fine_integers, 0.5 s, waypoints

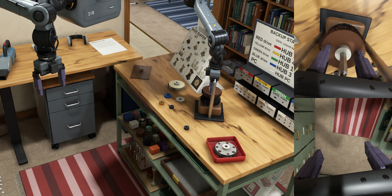R 300 -463 394, 0 0 -100, 0 100 0, 94. L 560 344 157, 0 0 -100, 56 -83 0, 56. Base. Camera 1340 -1090 1099, -55 64 -54, 74 67 3
29966,-46297,39404,14,-31409,-6,9400,56031,34405,15703,-30022,-9170,-23,5645,0,0,0

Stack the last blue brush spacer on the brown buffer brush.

29967,-46297,39415,13,-31410,-5,9400,55142,34327,26033,-30036,-9179,1,6635,12,9,0
